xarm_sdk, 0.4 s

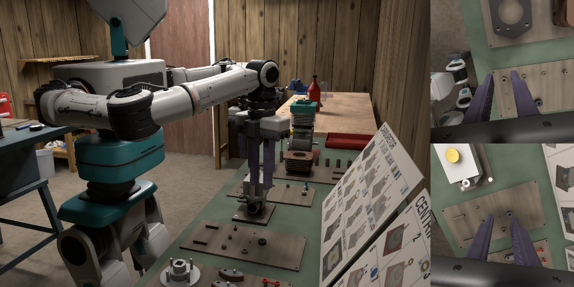R 521 -99 152, 0 0 -100, 91 -41 0, 30. L 373 264 96, 0 0 -100, 100 3 0, 30. Base. Camera 732 -864 480, -38 88 -28, 92 39 -3
right.set_servo_cartesian([521.5, -98.8, 152.0, -179.9, -0.2, 65.9])
right.set_gripper_position(197)
left.set_servo_cartesian([372.5, 264.4, 95.9, 180.0, 0.1, 91.6])
left.set_gripper_position(201)
base.move(0.0, 0.0, 0.0)

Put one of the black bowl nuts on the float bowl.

right.set_servo_cartesian([534.1, -131.0, 90.4, -179.9, -0.3, 91.4])
